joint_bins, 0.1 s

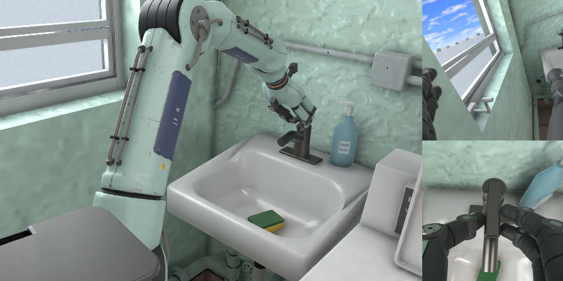R joints 14 18 -63 84 -6 31 95, 318 -927 1030, 10 -66 -75, -99 -16 0, 19, tips 0 -21 177, 15 20 179, -15 20 178. L joints 8 -15 8 130 66 64 -60, 468 70 1256, 49 -87 -7, -85 -45 -28, 152, tips 0 92 177, 15 -91 178, -15 -91 178. Torso joints 400. Camera -397 -2 1440, 70 -60 -39, -64 -77 4

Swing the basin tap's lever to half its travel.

128 128 128 128 128 128 128 31 128 128 128 128 128 128 128 127 128 128 128 128 128 128 128 128 255 128 128 128 128 128 128 128 128 128 128
